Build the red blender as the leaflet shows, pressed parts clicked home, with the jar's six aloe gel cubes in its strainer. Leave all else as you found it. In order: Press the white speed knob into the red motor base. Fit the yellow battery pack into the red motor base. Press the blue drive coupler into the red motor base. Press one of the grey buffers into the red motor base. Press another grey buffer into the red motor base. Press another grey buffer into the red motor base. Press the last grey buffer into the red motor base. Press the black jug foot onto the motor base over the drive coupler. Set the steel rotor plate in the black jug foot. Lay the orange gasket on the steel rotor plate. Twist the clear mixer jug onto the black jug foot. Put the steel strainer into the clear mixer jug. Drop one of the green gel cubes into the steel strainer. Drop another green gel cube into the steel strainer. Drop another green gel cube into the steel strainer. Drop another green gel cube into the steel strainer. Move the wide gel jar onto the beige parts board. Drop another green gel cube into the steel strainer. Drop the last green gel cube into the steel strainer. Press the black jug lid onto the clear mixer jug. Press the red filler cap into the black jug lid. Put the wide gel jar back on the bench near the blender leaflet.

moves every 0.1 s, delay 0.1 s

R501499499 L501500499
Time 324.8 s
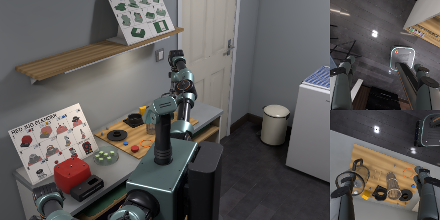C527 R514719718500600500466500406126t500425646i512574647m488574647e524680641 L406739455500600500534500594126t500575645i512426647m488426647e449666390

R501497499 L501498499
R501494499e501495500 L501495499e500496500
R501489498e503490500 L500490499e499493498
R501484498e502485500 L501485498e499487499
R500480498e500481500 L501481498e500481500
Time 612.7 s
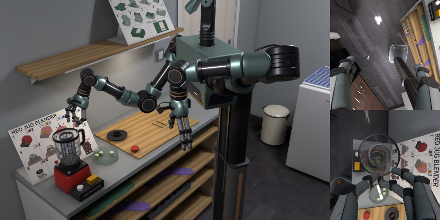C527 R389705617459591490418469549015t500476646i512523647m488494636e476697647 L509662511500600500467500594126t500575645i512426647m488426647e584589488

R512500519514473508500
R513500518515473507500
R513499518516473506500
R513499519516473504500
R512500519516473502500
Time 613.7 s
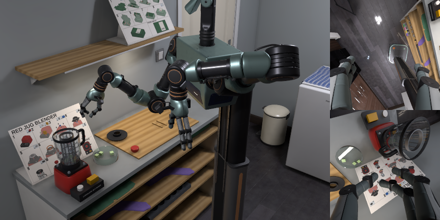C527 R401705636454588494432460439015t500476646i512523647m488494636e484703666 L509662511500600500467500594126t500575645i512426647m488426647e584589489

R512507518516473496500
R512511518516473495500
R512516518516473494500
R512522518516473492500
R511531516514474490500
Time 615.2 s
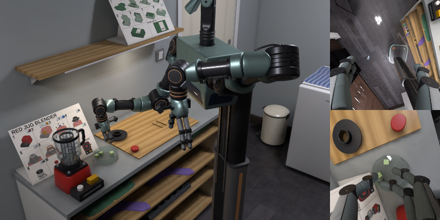C527 R416761660508597522554514417015t500476646i512523647m488494636e488705671 L509662511500600500467500594126t500575645i512426647m488426647e584589489

R505521506501490492500
R503511504
hold
R501499501500500500500
hold
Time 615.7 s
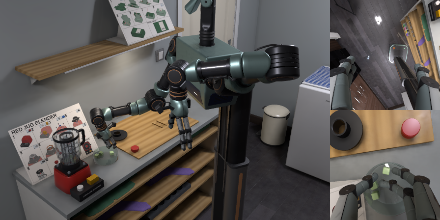C527 R418772663517595526568508427015t500476646i512523647m488494636e485703668 L509662511500600500467500594126t500575645i512426647m488426647e584589488

hold
hold
hold
R501499500
R501499499
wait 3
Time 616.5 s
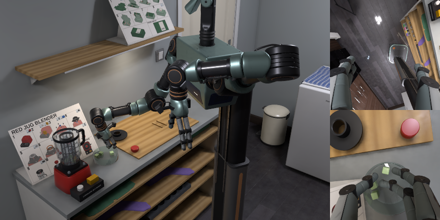C527 R418771663517595526568508427015t500476646i512523647m488494636e485703668 L509662511500600500467500594126t500575645i512426647m488426647e584589489

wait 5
R500507502500505500500
R500514503500510500500
R500519502500509501500
R500521501
R501519501500501500500
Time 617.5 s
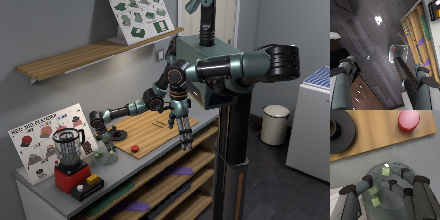C527 R418778663519595524560508420015t500476646i512523647m488494636e482702667 L509662511500600500467500594126t500575645i512426647m488426647e584589489

R501515501
R501507500
hold
hold
hold
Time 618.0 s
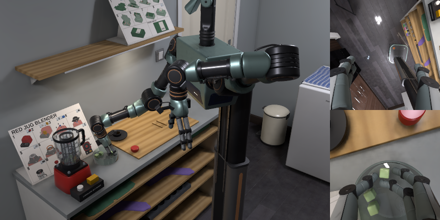C527 R418783663519595524560508420015t500476646i512523647m488494636e480701665 L509662511500600500467500594126t500575645i512426647m488426647e584589489

Rt500504500i500498501
Ri500495499
Rt500505500
Rt500505500i500495499
Rt500505499i500495499
Rt500505499
